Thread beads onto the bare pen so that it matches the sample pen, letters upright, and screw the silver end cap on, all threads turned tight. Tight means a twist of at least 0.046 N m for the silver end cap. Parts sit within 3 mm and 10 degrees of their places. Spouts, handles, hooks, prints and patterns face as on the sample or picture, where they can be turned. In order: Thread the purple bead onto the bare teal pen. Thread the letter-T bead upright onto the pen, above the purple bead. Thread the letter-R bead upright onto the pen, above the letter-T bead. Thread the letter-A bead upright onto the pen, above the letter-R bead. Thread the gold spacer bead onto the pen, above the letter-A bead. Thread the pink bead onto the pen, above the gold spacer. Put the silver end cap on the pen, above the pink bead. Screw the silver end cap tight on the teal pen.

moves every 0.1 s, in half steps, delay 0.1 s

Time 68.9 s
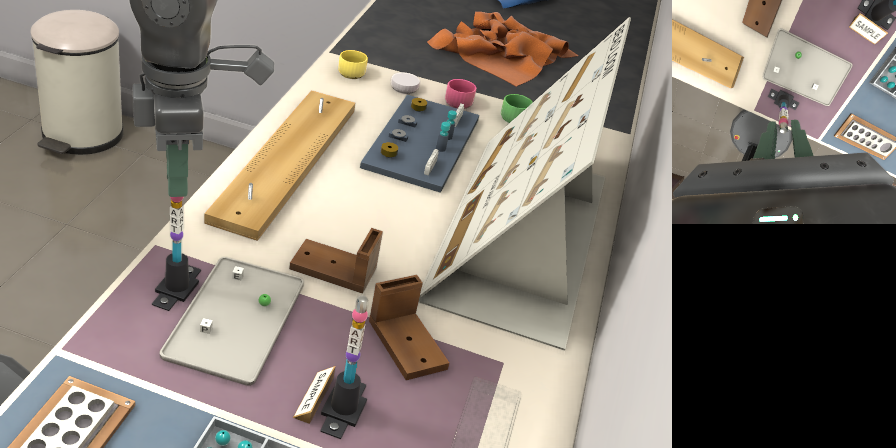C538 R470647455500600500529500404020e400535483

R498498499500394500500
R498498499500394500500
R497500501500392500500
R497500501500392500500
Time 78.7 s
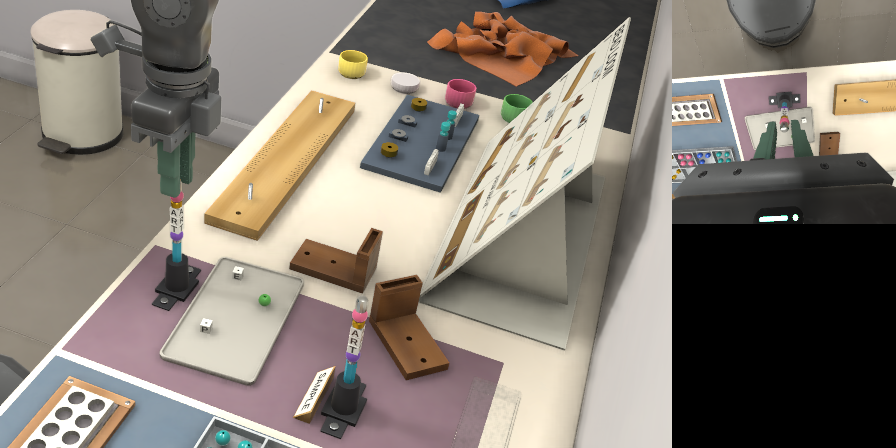C538 R470647455500600500535500594020e400535483

hold
R498498499500500500500
hold
hold
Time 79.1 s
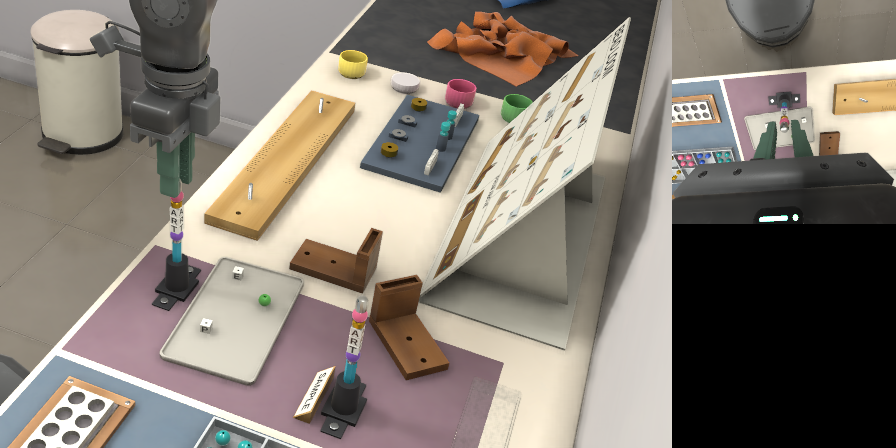C538 R470647455500600500536500593015e400535483

R499500502500500500495
hold
hold
R497498501500516500500
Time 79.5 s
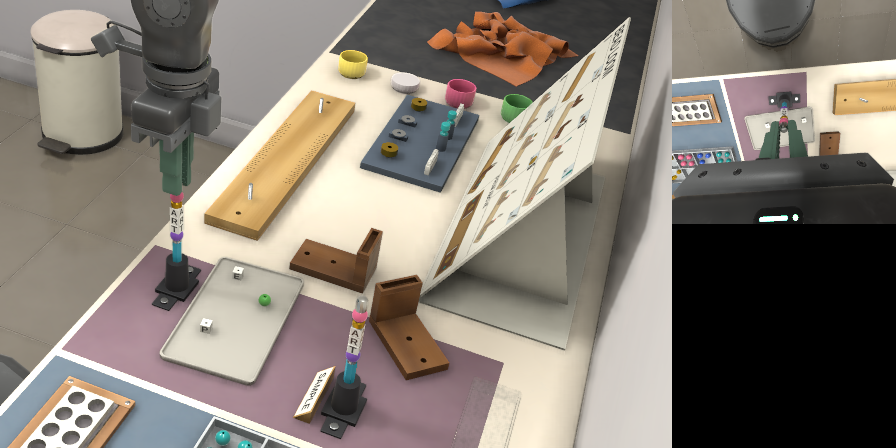C538 R470647455500600500536500593011e400535483

R497498501500542500496
R498500499501568498500
R498500499501592498500
R497500501500604500500
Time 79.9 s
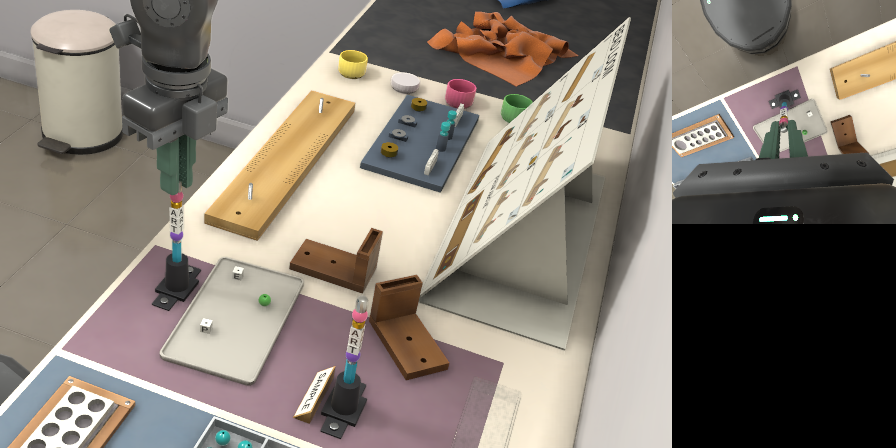C538 R470647455500600500562500578011e400535483

R499500502500606500500
R500500500500606500500
R500500500500608500500
R498500499498608499500
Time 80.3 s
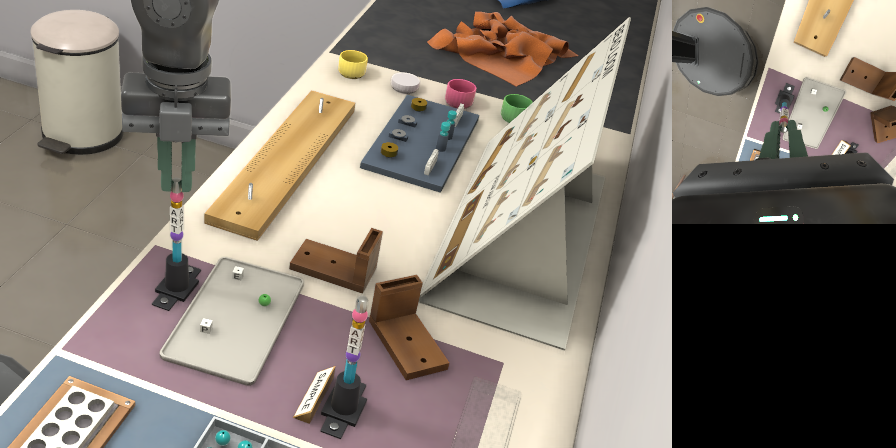C538 R470647455499600500600501499011e400535483

R498500499498606499500
R498500499499606497500
R498500499499608497500
R500500500500608500500
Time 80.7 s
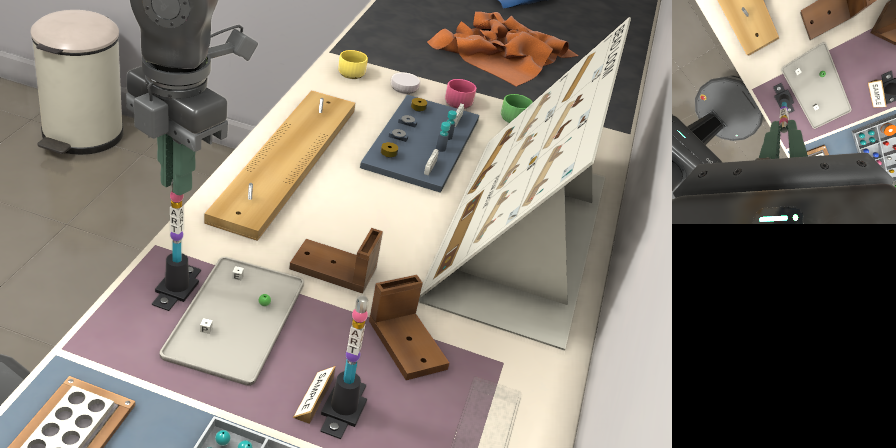C538 R470647455500600500567500426011e400535483

R500500500500606500500
R498500499498606499500
R498500499498608499500
R498498499500608500500
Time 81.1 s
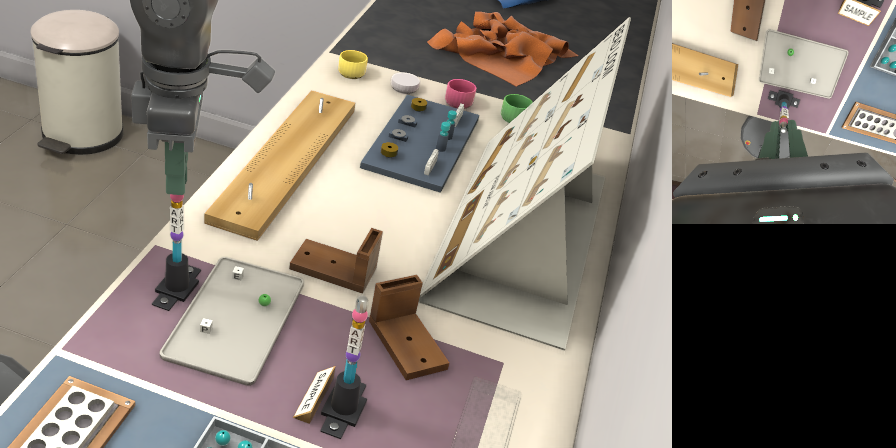C538 R470647455500600500502500400011e400535483

R498498499500606500500
R498500499498606499500
R498500499498608499500
R498500499500608500500
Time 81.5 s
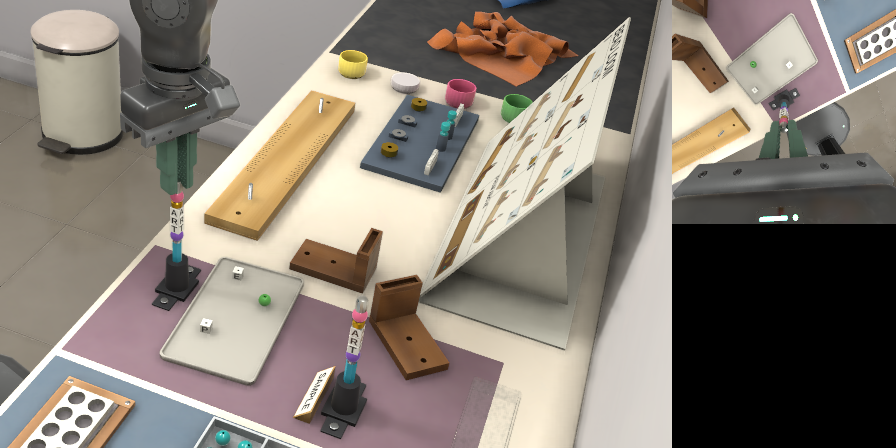C538 R470647455500600500421500439011e400535483

R498500499500606500500
R498500499500606500500
R498500499500608500500
R498500499500608500500
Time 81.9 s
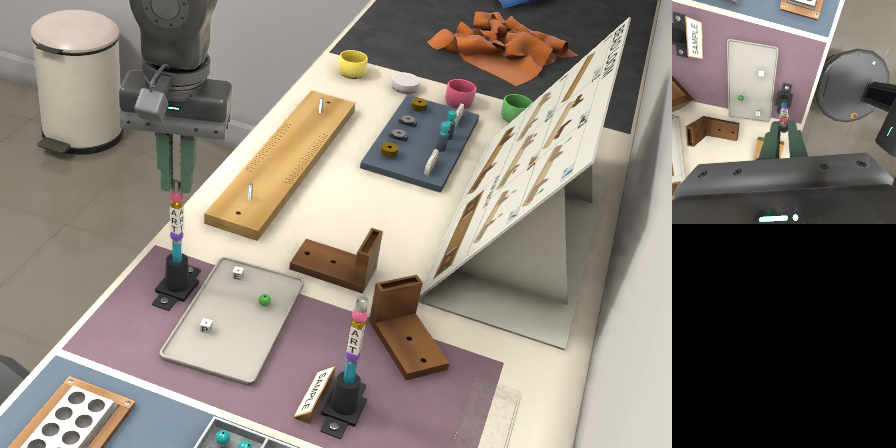C538 R470647455500600500401500516011e400535483

R498500499500606500500
R497500501500606500500
R497498501500608500500
R498498499500598500500
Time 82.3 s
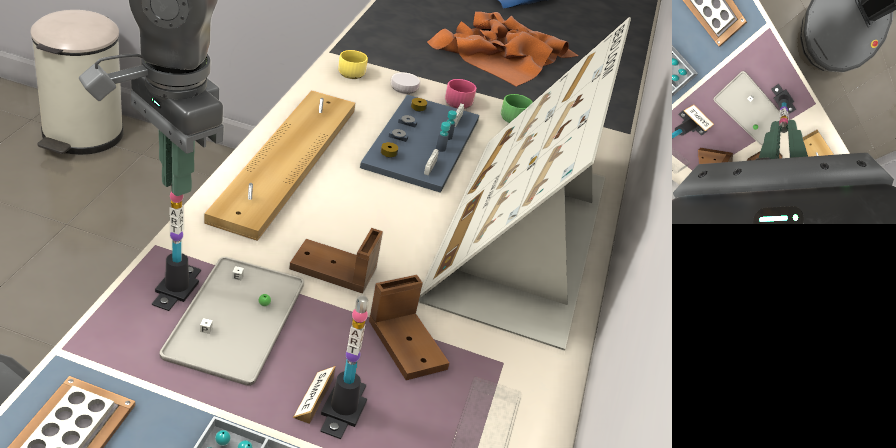C538 R470648455500600500445500583011e400535482

R498500499500580500500
R498500499500554500500
R497500501498524499500
hold
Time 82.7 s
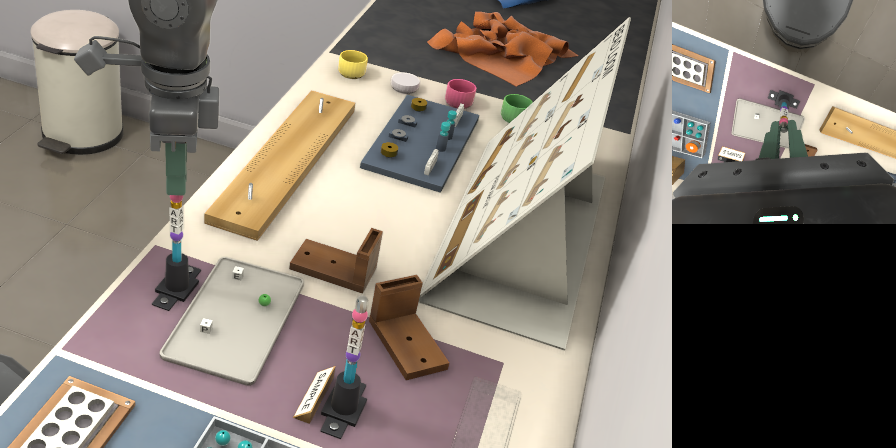C538 R470648455500600500494500600011e400535482

R498498499499500502500
hold
R498500499500500500500
hold
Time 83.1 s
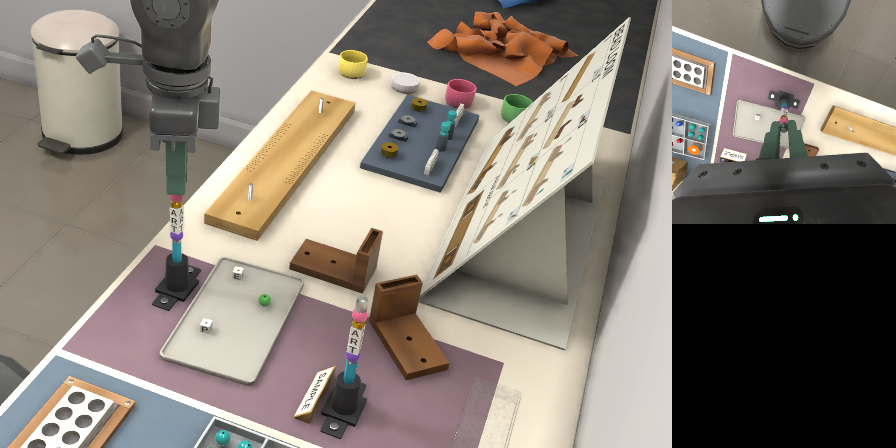C538 R470647455500600500495500600011e400535483

R497498501498500499510
R498500499500500500509
R498500499500500500500
hold
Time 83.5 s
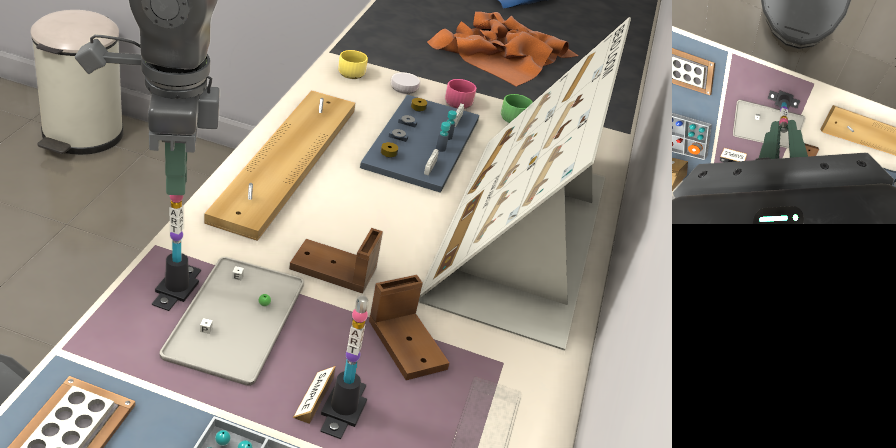C538 R470648455500600500495500600011e400535483

hold
hold
R499498502500486500500
R499498502500458500500
R498498499500430500500
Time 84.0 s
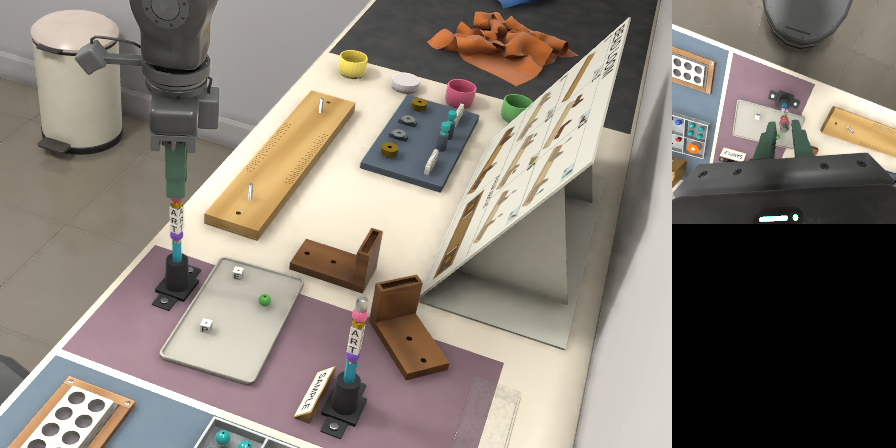C538 R470648455500600500493500600021e400535483

R498498499500410500500
R498498499500398500500
R497500501500394500500
R497500501500394500500
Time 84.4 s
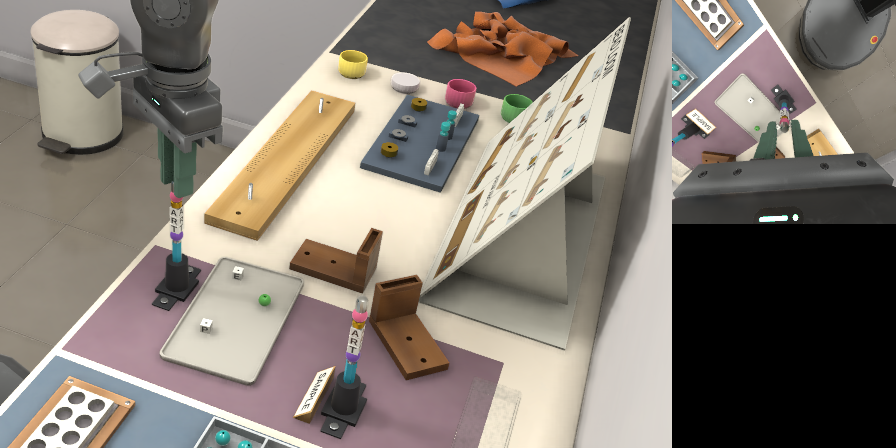C538 R470647455500600500432500573020e400535483

R498498499500394500500
R498498499500394500500
R498498499500394500500
R497498501500394500500
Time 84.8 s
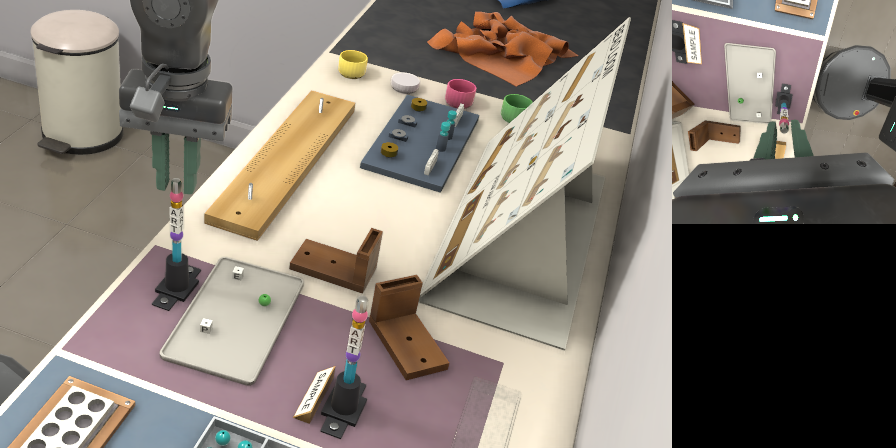C538 R470648455500600500400500501020e400535483

R499498502500394500500
R499500502500394500500
R498500499500394500500
R498500499500394500500
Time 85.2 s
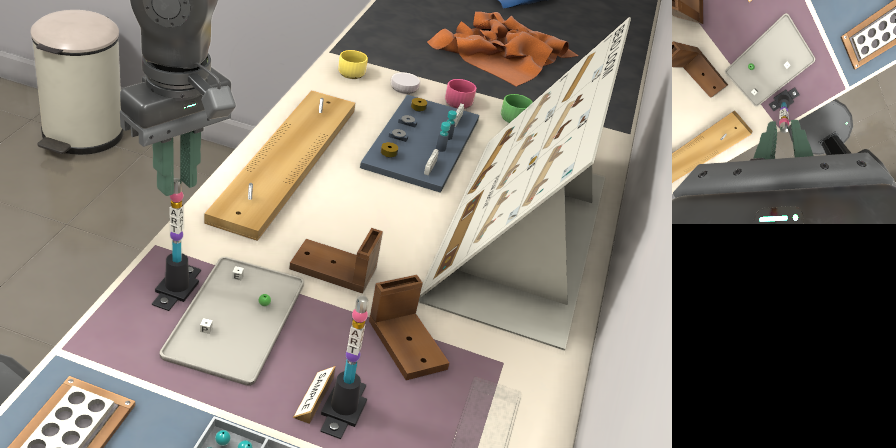C538 R470648455500600500431500428020e400535483

R498498499500394500500
R497498501500394500500
R497498501500394500500
R497498501500394500500
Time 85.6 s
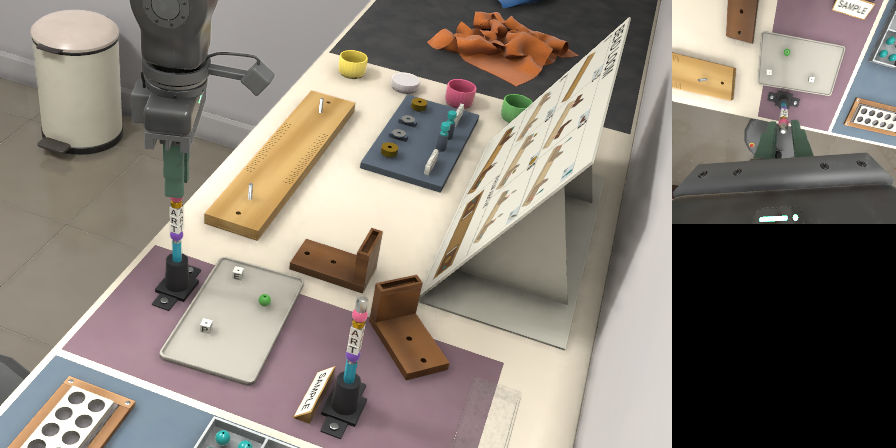C538 R470648455500600500505500400020e400535483

R498500499500392500500
R498500499500392500500
R500498500500394500500
R499498502498394499500
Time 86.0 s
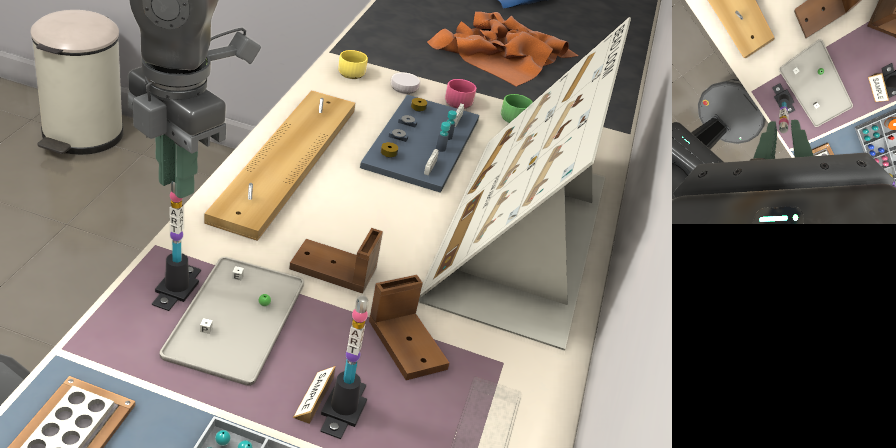C538 R470648455500600500570500429020e400535483

R497500501498394499500
R498498499500394500500
R498498499500394500500
R498498499500394500500
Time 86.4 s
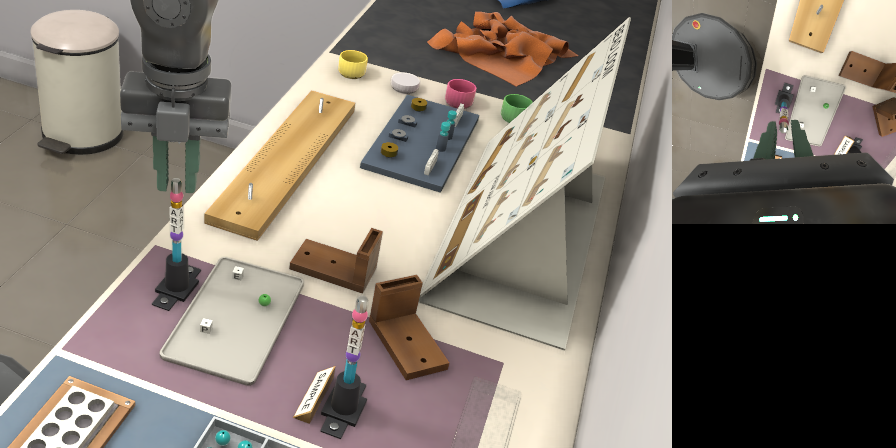C538 R470648455500600500599500512020e400535483

R497498501500394500500
R497500501500404500500
R497500501500420500500
R498498499500446500500
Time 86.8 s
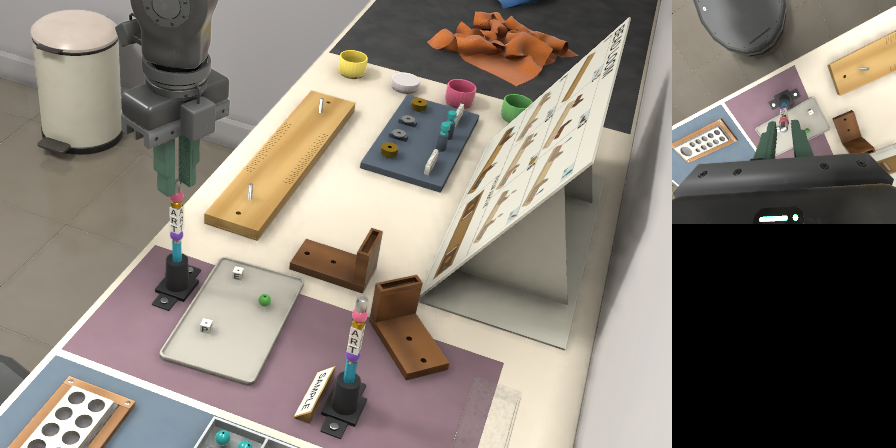C538 R470648455500600500562500579020e400535483

R498498499500476500500
hold
hold
R497500501500500500493
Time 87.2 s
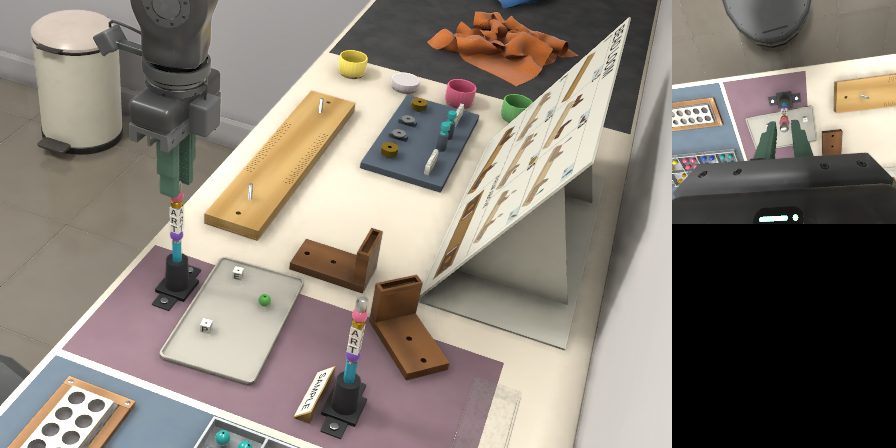C538 R470648455500600500540500592020e400535483

hold
R500498500
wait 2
R497498501500500500495
hold
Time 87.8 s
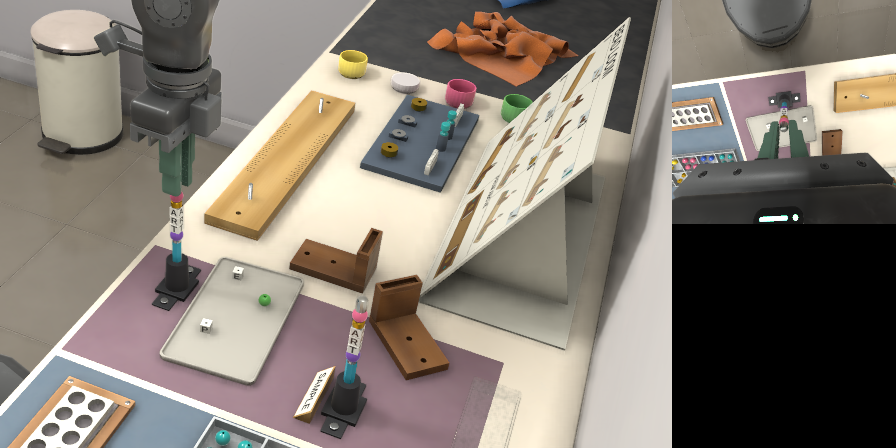C538 R470648455500600500540500592013e400535483

hold
R498500499501514498500
R498500499501540498496
R497498501500566500500
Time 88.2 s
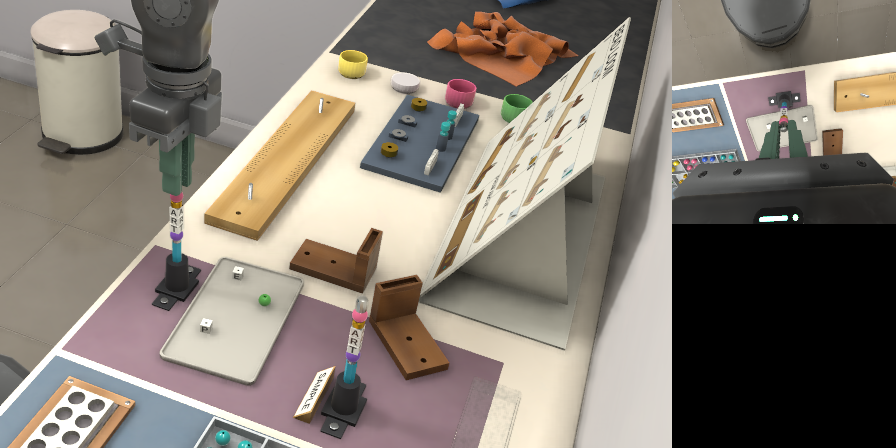C538 R470648455500600500541500591011e400535483

R497500501500586500500
R497500501500596500500
R498498499500598500500
R498498499500600500500
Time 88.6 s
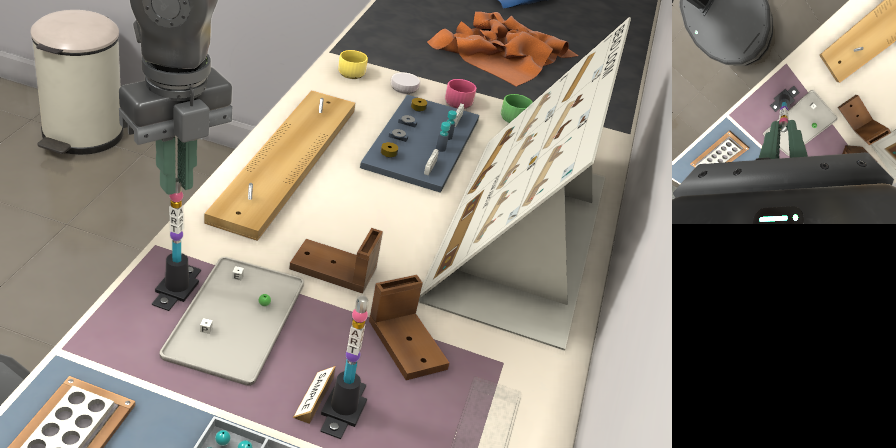C538 R470648455500600500588500548011e400535483

R498498499500600500500
R499500502500590500500
R499500502500576500500
R498500499498552499500
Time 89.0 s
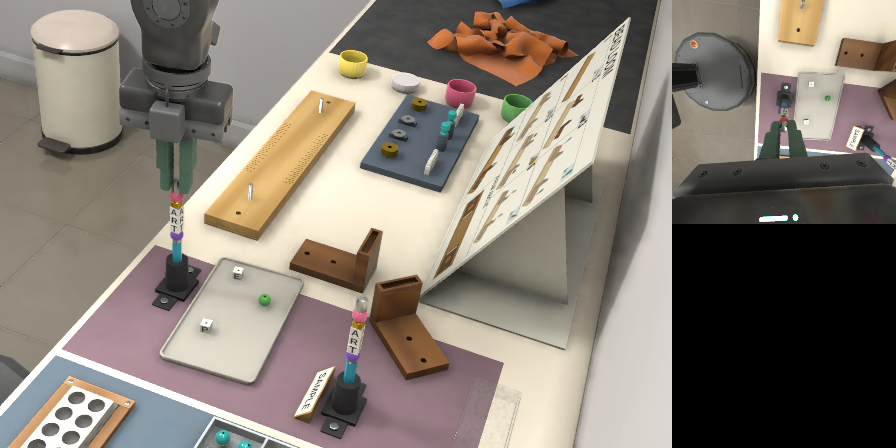C538 R470648455500600500597500477011e400535483

R498498499501522498500
hold
hold
R499498502498500499500
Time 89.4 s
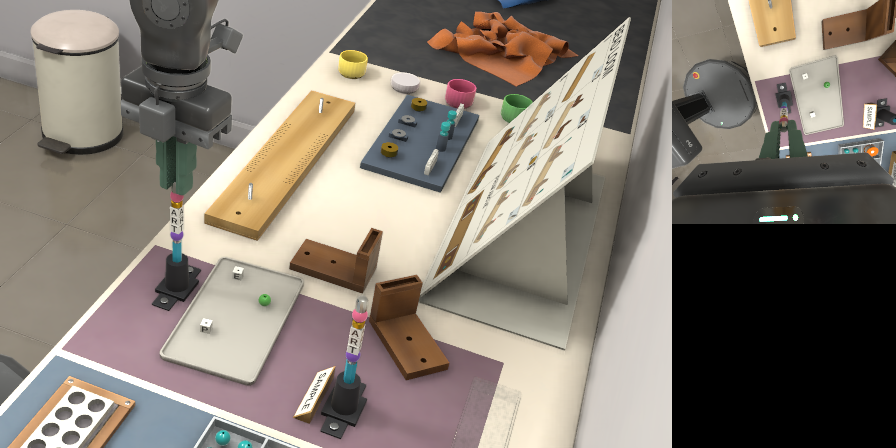C538 R470648455500600500589500455011e400535482

hold
hold
R498500499
R498500499501516498500
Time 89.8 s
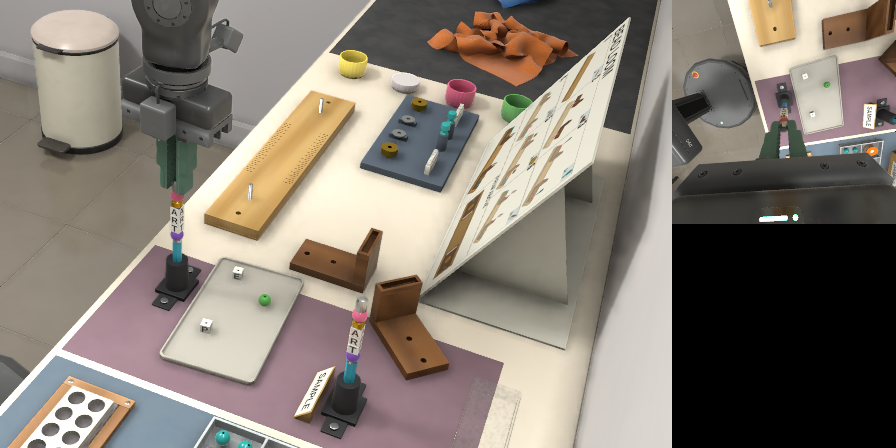C538 R470648455500600500589500454011e400535483

R498500499501542498500
R500498500500568500500
R500498500500590500500
R498500499498602499500
